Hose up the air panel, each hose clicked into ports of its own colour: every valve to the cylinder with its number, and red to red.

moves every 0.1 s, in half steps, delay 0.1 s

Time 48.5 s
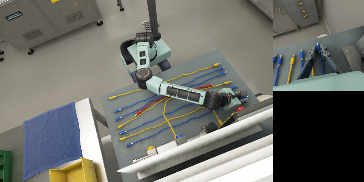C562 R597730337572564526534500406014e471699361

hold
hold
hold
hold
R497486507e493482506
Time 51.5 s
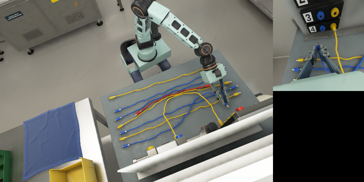C562 R569720331533564431410499456013e480635422

R497504460500518500500e506520453
R503502467498510499500e502518462
R505500478e500512474
hold
R501500498
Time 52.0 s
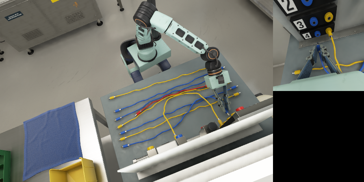C562 R570721322526564428406500467013e481640411

hold
R500500500
hold
R499492493
R496476472502500501500e483510474
R495472464504500500500e476518458
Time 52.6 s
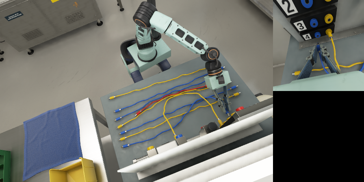C562 R570719321526564427406500466013e481640411

R498486467e484518461
R507496477500500500500e494516472
R507500483e500514478
R505500487e498512480
R503498486498500499500e495512481
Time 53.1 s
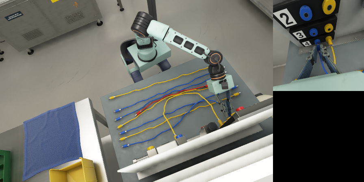C562 R570716314525565429406500466013e477644402

R503500482496500498500e497512481
R503500477e498514480
R505500472496500498500e498514478
R504498469494502498500e498516478
R504498463493502497500e498518478
